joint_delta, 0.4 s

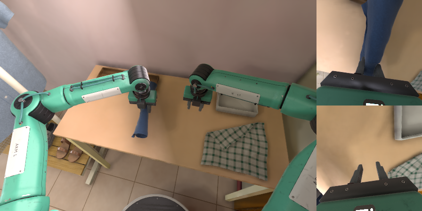R joints 112 37 -116 100 -75 75 -111, 598 -189 82, 1 0 -100, -20 -98 0, 41. L joints 93 23 -88 96 93 -93 69, 574 35 92, -1 0 -100, -7 -100 0, 24. Torso joints 487. Base. Camera 173 -84 751, 54 8 -84, 6 -100 -6

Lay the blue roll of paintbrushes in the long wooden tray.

R503500501500503503499500 L532509493401524491670491 T497 B500500500
